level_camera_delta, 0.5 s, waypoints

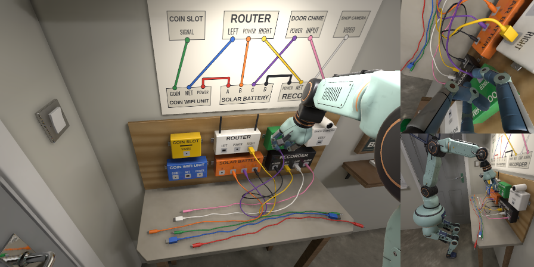R 304 418 516, -3 95 30, -14 -30 94, 29, tips 0 28 100, 17 10 146, -17 10 146. Base. Head -8 34. Camera 1428, 0 56 83, 100 0 0

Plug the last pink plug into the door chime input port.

R436488475495467500499t500500503i500500500m500500500 B500500500 E500501
